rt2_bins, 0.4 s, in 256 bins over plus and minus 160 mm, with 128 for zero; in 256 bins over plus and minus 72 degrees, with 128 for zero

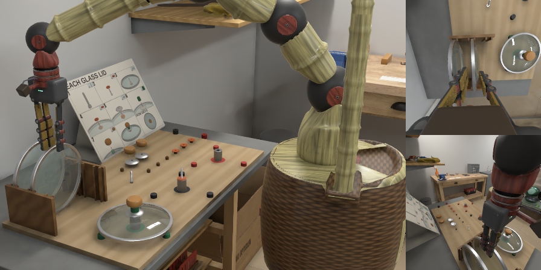R 729 240 224, 0 0 -100, -99 17 0, 29. Base. Camera -52 1391 772, 28 -89 -37, -95 -30 1

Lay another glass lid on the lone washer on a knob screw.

0 128 128 127 128 128 128 254 128 128 128
